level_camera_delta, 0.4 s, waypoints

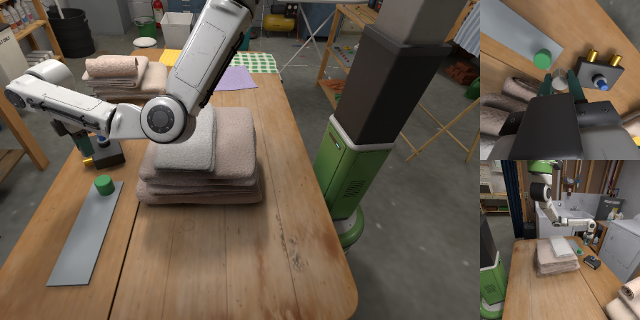R -438 537 582, 1 100 0, -76 0 65, 31. Base. Camera 693, 4 69 72, 100 -5 0

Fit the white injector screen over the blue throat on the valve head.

R473502638500470500497 B500500500
